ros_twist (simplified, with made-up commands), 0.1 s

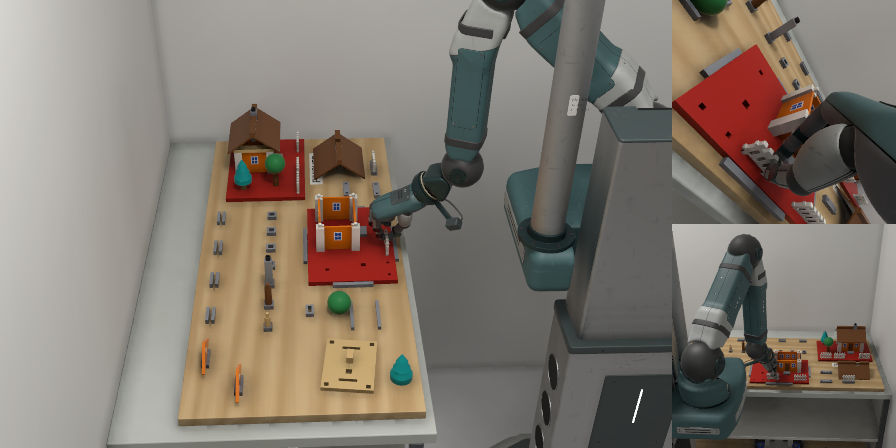R 222 401 57, 31 7 -95, 2 100 8, 0, tips 15 37 124, 16 54 126, 6 44 70. Base. Camera -1182 525 1118, 81 -1 -59, -2 -100 -1

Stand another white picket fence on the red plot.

twist: {linear: {x: 0.000, y: 0.000, z: -0.010}, angular: {x: 0.00, y: 0.00, z: 0.00}}
gripper: {position: 0.000}
thumb: {thumb_x: 0.000, thumb_y: 0.000, thumb_z: 0.000}
index: {index_x: 0.000, index_y: 0.000, index_z: 0.000}
middle: {middle_x: 0.000, middle_y: 0.000, middle_z: 0.000}
cmd_vel: {linear: {x: 0.000, y: 0.000}, angular: {z: 0.00}}
